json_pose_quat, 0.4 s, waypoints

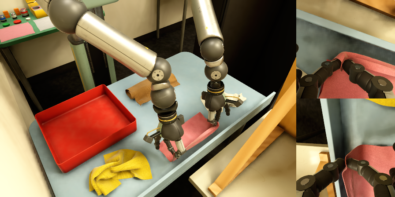R 739 -86 75, 34 0 -94, -94 0 -34, 0, tips 0 -9 144, 23 77 145, 0 8 146, -23 78 145. L 722 147 57, 25 0 -97, 26 -96 6, 0, tips 0 4 145, 23 -77 145, 0 -11 149, -23 -78 145. Base. Camera 984 -375 714, -58 41 -70, 60 80 -2
{"right": {"position": [0.739, -0.086, 0.075], "rotation": [0.122, -0.696, 0.696, -0.124], "gripper": 0.000, "thumb": [0.000, -0.009, 0.144], "index": [0.023, 0.077, 0.145], "middle": [0.000, 0.008, 0.146], "ring": [-0.023, 0.078, 0.145]}, "left": {"position": [0.722, 0.147, 0.057], "rotation": [0.015, 0.984, 0.132, 0.123], "gripper": 0.000, "thumb": [0.000, 0.004, 0.145], "index": [0.023, -0.077, 0.145], "middle": [0.000, -0.011, 0.149], "ring": [-0.023, -0.078, 0.145]}, "base": [0.000, 0.000, 0.000]}

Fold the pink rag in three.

{"right": {"position": [0.735, -0.086, 0.070], "rotation": [0.116, -0.697, 0.697, -0.118], "gripper": 0.001, "thumb": [0.000, 0.000, 0.140], "index": [0.023, 0.078, 0.144], "middle": [0.000, -0.005, 0.140]}, "left": {"position": [0.721, 0.147, 0.051], "rotation": [0.017, 0.985, 0.123, 0.122], "thumb": [0.000, -0.006, 0.140], "middle": [0.000, 0.010, 0.139]}}
